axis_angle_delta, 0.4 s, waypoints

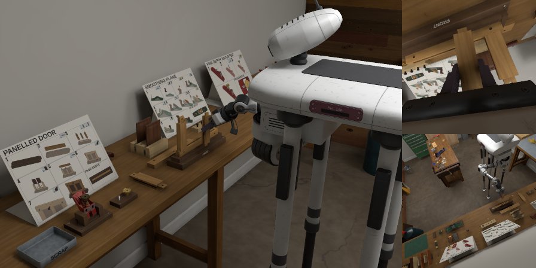R 675 -269 166, 75 4 -66, 4 99 11, 35. Base. Camera -300 1233 931, 51 -76 -41, -83 -56 0

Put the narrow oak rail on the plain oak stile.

position: -0.1 -4.4 0.9; rotation: -0.95 -0.21 0.25 6.3; gripper: 0.0
base: 0.0 0.0 0.0
